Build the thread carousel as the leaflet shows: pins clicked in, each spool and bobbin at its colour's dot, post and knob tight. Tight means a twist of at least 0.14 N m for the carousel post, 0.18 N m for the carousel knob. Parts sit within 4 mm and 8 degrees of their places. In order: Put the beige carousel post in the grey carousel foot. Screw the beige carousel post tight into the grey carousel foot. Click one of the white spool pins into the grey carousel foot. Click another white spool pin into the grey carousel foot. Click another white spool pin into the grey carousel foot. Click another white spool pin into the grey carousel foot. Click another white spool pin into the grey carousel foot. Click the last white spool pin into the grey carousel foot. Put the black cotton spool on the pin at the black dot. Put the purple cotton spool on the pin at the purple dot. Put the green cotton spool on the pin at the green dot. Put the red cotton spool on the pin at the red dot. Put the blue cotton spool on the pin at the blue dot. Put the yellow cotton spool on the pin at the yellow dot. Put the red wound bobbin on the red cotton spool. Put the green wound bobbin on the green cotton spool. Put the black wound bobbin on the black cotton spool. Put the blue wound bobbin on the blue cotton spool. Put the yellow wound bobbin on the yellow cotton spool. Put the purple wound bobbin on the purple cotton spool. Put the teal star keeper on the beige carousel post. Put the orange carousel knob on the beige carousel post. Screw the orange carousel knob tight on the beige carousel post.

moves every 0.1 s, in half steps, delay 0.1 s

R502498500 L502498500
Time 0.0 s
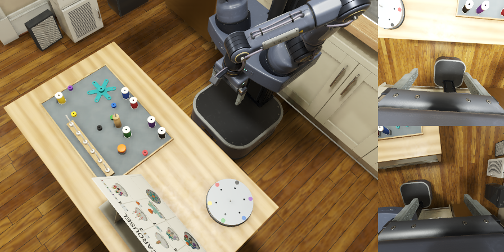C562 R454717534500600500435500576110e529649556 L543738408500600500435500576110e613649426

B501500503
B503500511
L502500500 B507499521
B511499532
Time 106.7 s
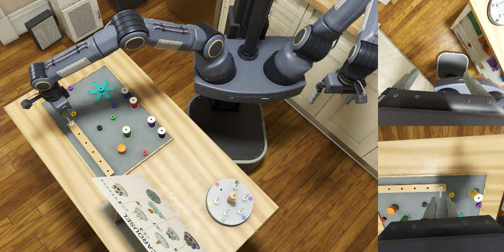C562 R395767397500600500430500571021e464680421 L627726393500600500400500498110e655649464

hold
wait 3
R504496501
hold
hold
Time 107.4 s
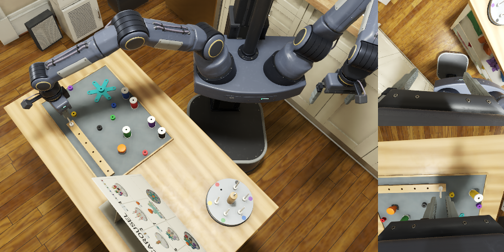C562 R395767397500600500430500571021e464680421 L627726393500600500400500498110e655649464

hold
R502534502
R502568502
R504580503e485536480
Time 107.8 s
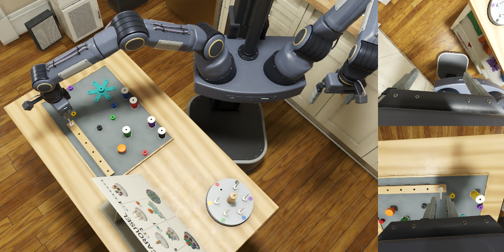C562 R395774397500600500430500571021e462683420 L627726393500600500400500498110e655649464

R502564502
R502536502
R502512502
hold
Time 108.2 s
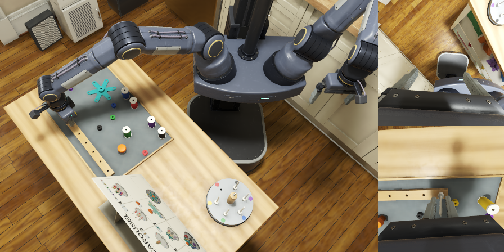C562 R395784397500600500430500571021e461687418 L627726393500600500400500498110e655649464

R502496502500500500478
R502496502
hold
hold
hold
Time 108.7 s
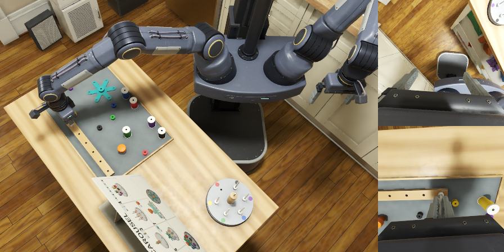C562 R395783397500600500430500571004e461687418 L627726393500600500400500498110e655649464

hold
hold
hold
R502466502
R506436501
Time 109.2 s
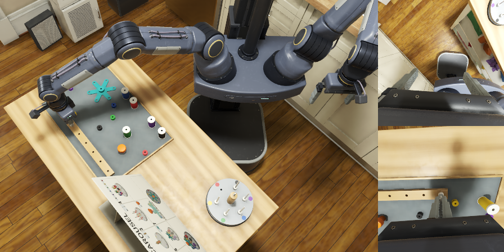C562 R395782397500600500430500571004e461686418 L627726393500600500400500498110e655649464

R523428493
R547444482
R575462470
R594476462
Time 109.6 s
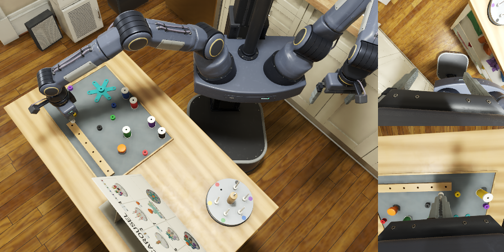C562 R406769392500600500430500571004e469676419 L627726393500600500400500498110e655649464

R607486454
R609490456
R609494456
R607496456
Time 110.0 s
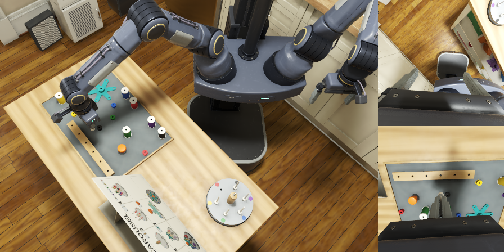C562 R429768382500600500430500571004e481665419 L627726393500600500400500498110e655649464

R607498456
R607498456
R609500456
R607502456
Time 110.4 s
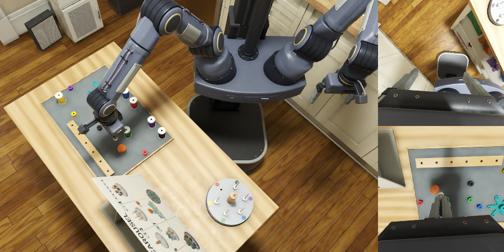C562 R448768374500600500430500571004e490660419 L627726393500600500400500498110e655649464

R609502454
R609502456500500500500
R609504454
R607506456
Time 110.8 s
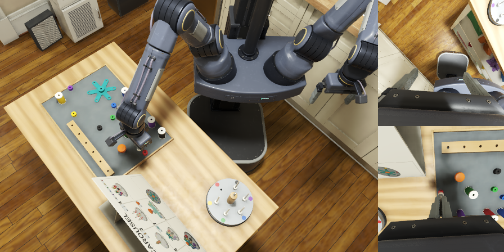C562 R474769363500600500430500571004e498658416 L627726393500600500400500498110e655649464

R607506456
R607504456
R609506454
R607506454
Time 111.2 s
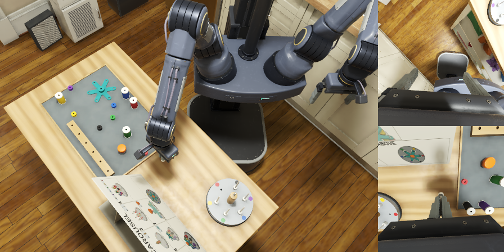C562 R494771355500600500430500571004e508658410 L627726393500600500400500498110e655649464

R609508454
R605508458
R607510456
R607510454
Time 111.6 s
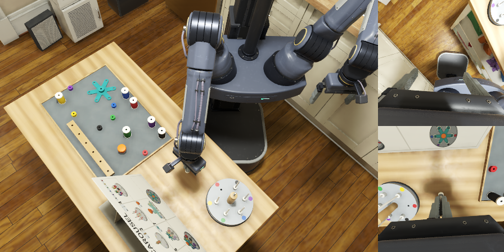C562 R516773345500600500430500571004e519661403 L627726393500600500400500498110e655649464

R607510454
R603512457
R590514464
R570514473
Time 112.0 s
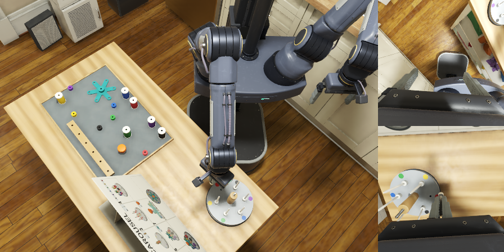C562 R538775336500600500430499571004e532668397 L627726393500600500400500498110e655649464

R538508485
R513502496
hold
hold
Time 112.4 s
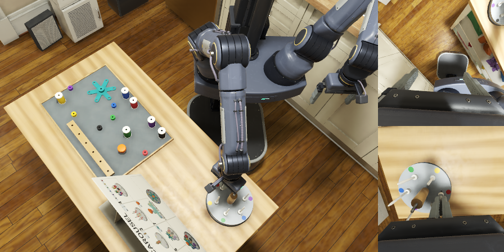C562 R543777334500600500430500571004e535670395 L627726393500600500400500498110e655649464

R500500502
hold
R498500502
hold
R498500502
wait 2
R500506502
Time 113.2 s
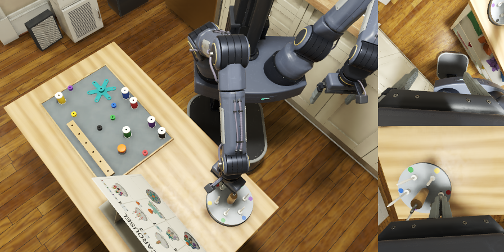C562 R543777334500600500430500571004e535670395 L627726393500600500400500498110e655649464

R499512504
R499514504
R500514502
R500514502
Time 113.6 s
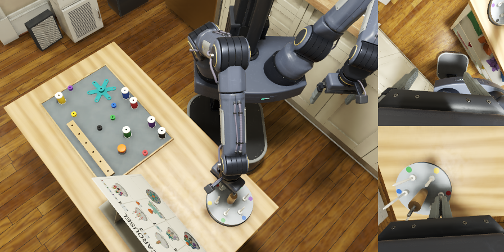C562 R543780334500600500430500571004e535671394 L627726393500600500400500498110e655649464

R500516502
R500522502
R500524502
R500520502
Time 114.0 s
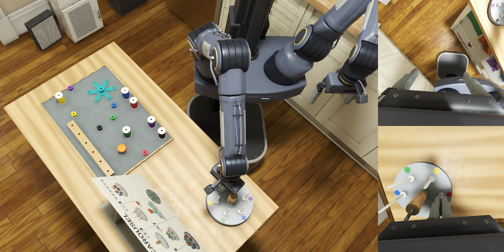C562 R543783334500600500430500571004e535673393 L627726393500600500400500498110e655649464

hold
hold
R497506504
R499498504e506500503
R500496502
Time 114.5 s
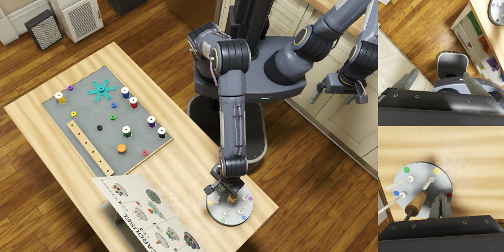C562 R543783334500600500430500571004e536673393 L627726393500600500400500498110e655649464

hold
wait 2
R500496502500500500514
hold
hold
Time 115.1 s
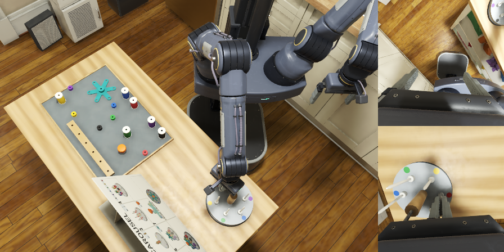C562 R543783334500600500430500571004e536673393 L627726393500600500400500498110e655649464

hold
hold
hold
R498494502
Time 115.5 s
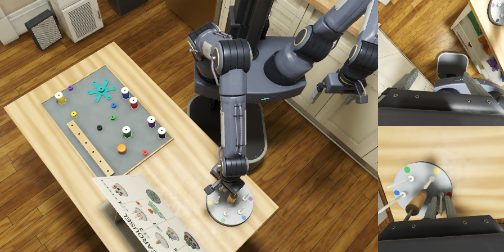C562 R543782334500600500430500571018e536672393 L627726393500600500400500498110e655649464

R498466502
R497434504
R495420509
R483426518500500500527
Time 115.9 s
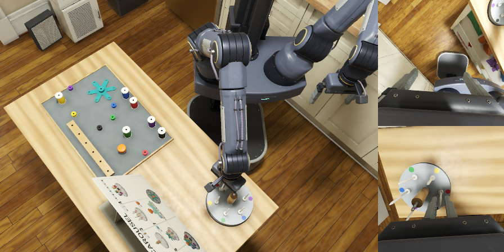C562 R542771334500600500430500571018e534667398 L627726393500600500400500498110e655649464

R458448541
R433472566
R421492578
R419504580
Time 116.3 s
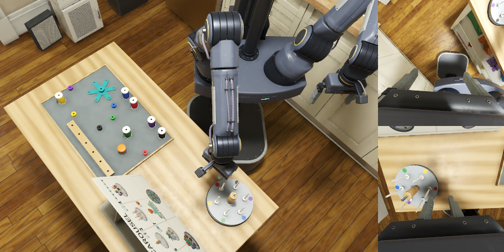C562 R530764346500600500430500571045e526658408 L627726393500600500400500498110e655649464

R416512582
R421516580
R418518582
R421520578
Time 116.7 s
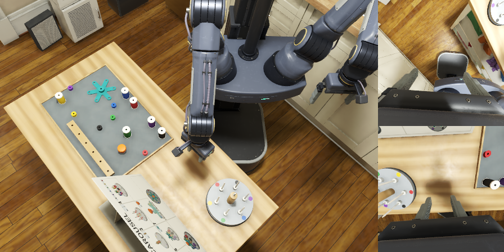C562 R513767363500600500430500571045e515653418 L627726393500600500400500498110e655649464

R419522578
R421526578
R421528578
R425528575
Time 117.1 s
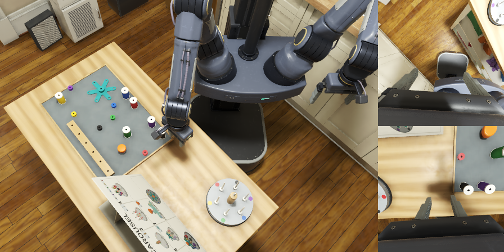C562 R496773379500600500430500571045e506651424 L627726393500600500400500498110e655649464

R435528564
R449528552
R472518529
hold
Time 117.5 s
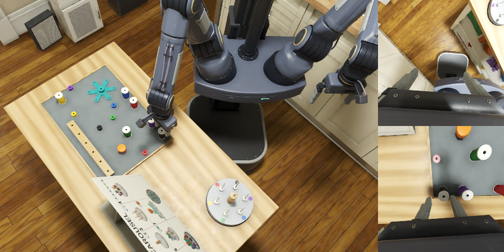C562 R485779389500600500430500571045e500652426 L627726393500600500400500498110e655649464

hold
R502498502
R500502502
R499518504
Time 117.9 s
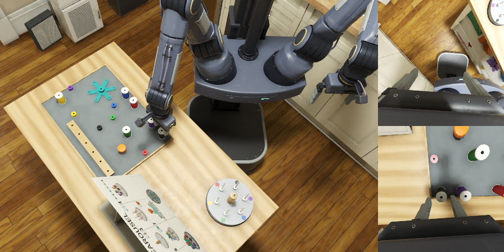C562 R485779389500600500430500571045e500653426 L627726393500600500400500498110e655649464

R499534504
R500538502
R500532500
R500518502
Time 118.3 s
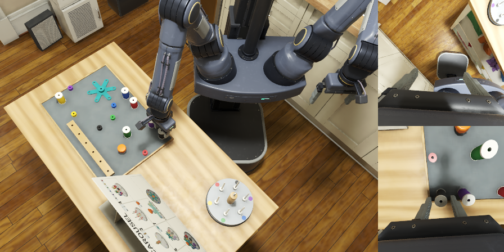C562 R485786389500600500430500571045e499656419 L627726393500600500400500498110e655649464

hold
hold
R500498500500500500460
R500500500500500500460
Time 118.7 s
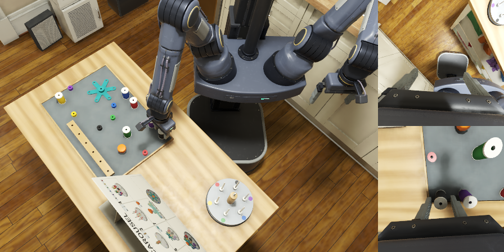C562 R485787389500600500430500571045e499657418 L627726393500600500400500498110e655649464

R500500500500500500460
R502498502
R502498502500500500464
hold
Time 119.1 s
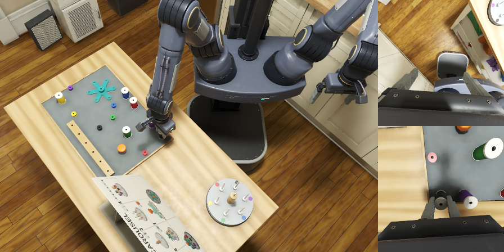C562 R485787389500600500430500571027e499657418 L627726393500600500400500498110e655649464

hold
R500498502
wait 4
R511474493
R524448483
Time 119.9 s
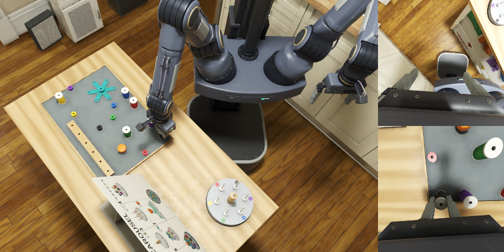C562 R486785389500600500430500571027e500656419 L627726393500600500400500498110e655649464

R547436466
R567442451
R579450440
R583454438
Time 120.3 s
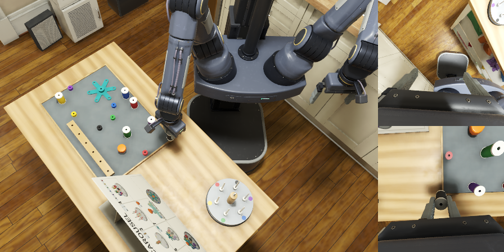C562 R498773379499600500430499571027e508651424 L627726393500600500400500498110e655649464

R583460438
R583464438
R583466437
R583468438
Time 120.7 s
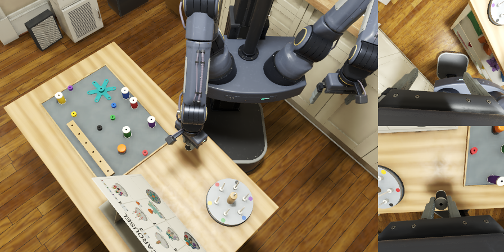C562 R516765366499600501430499571027e516651421 L627726393500600500400500498110e655649464

R585470437
R587472435
R585472435
R583474437
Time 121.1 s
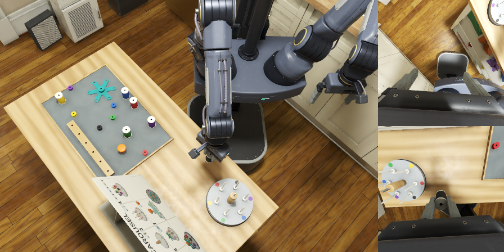C562 R536759350499600501430499571027e526654414 L627726393500600500400500498110e655649464

R585476435
R585478435
R572486445
R558494457
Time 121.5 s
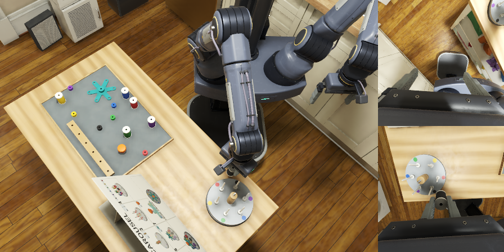C562 R551755339499600501430499571027e537660406 L627726393500600500400500498110e655649464

R531498478
hold
hold
hold
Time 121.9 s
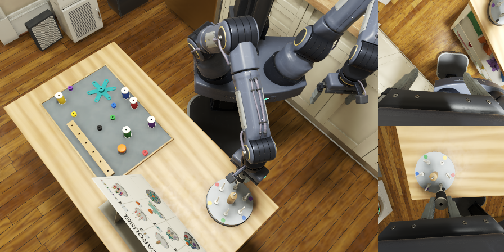C562 R555755336500600500430500571027e539662404 L627726393500600500400500498110e655649464

R498500502
hold
hold
R496498501
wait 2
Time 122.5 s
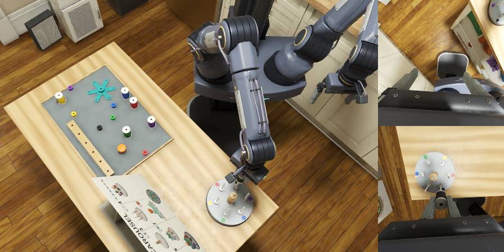C562 R555755335500600500430500571027e539663404 L627726393500600500400500498110e655649464

hold
R502516502
R502532502
R502530502
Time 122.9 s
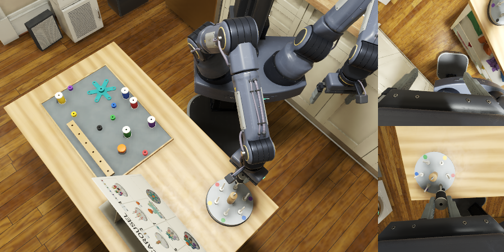C562 R555759336500600500430499571027e539664403 L627726393500600500400500498110e655649464

R500518500
R500524502
R498534502
R498544502
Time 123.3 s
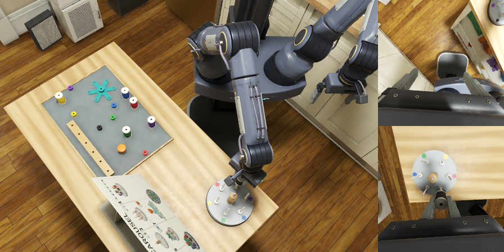C562 R555765335500600500430499571027e540666401 L627726393500600500400500498110e655649464

R500548502
R500548502
R498548502
R498542502
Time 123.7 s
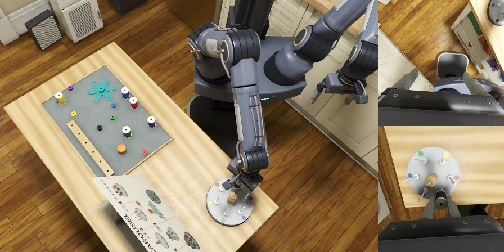C562 R555775335500600500430499571027e542670397 L627726393500600500400500498110e655649464

R500532502498500500515
R500518502498500500510
hold
hold
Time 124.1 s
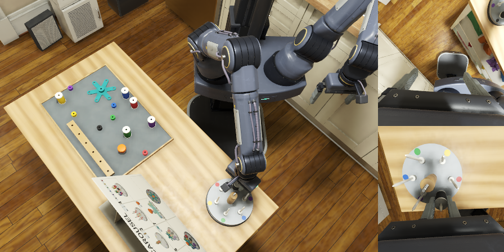C562 R555780335500600500430500571036e542672395 L627726393500600500400500498110e655649464

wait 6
R500496502
hold
hold
hold
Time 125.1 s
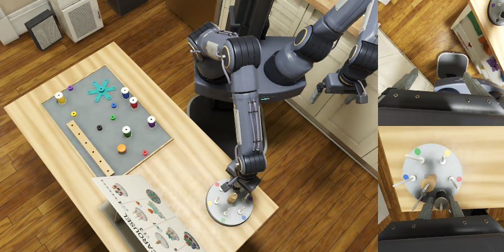C562 R556779335500600500430500571037e542672395 L627726393500600500400500498110e655649464

R500466502
R500432502
R493422507e492466533
R479438517e488468531
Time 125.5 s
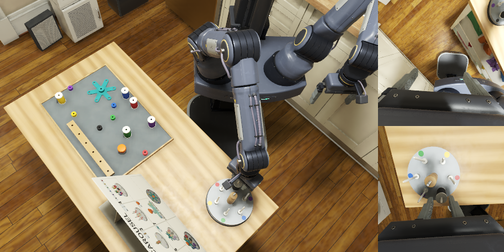C562 R555769336500600499430500571037e541667400 L627726393500600500400500498110e655649464

R455460538
R428484559500500500508
R412500573500498500500
R409506575
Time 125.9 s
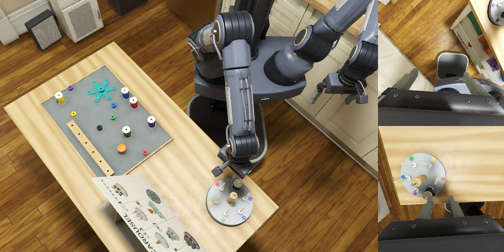C562 R542764346500600499429500571037e533658409 L627726393500600500400500498110e655649464

R409508575502498500500
R411510575
R413512573500498500500
R412512573
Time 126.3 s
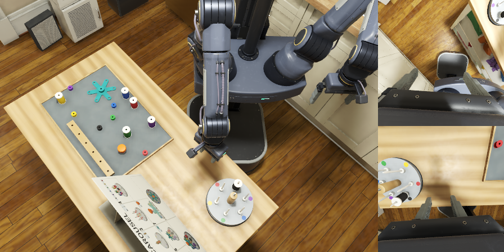C562 R523767361500600500428500570045e521653417 L627726393500600500400500498110e655649464

R413512573
R413514573502498500500
R414516571
R414516571
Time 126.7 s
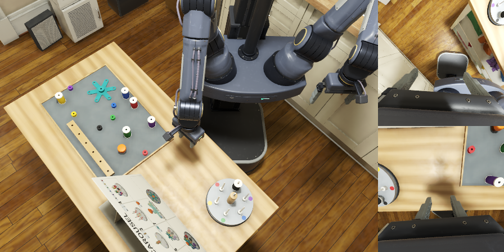C562 R503770378501600500428500569045e510650425 L627726393500600500400500498110e655649464

R412518573500498502500
R413518573
R412520573
R416520569500498500500
